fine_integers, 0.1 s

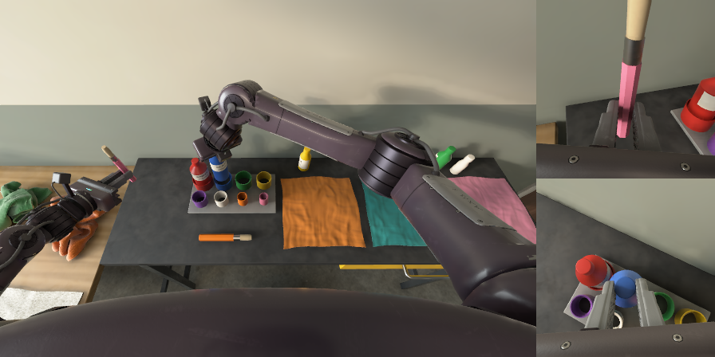R 551 153 1041, 43 27 -86, 53 -85 0, 22. L 504 422 994, 88 -32 -34, -34 -94 0, 15. Base. Head 0 57. Camera 125 4 1568, 54 0 -84, 0 -100 0
55118,15270,104141,-27893,-7954,-7500,2202,50443,42217,99410,23852,-4189,16655,1475,0,0,0,-4,10016

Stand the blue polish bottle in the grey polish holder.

55144,15279,103845,-27890,-7949,-7508,1622,50432,42236,99409,23848,-4184,16658,907,-3,-6,3,9,10014
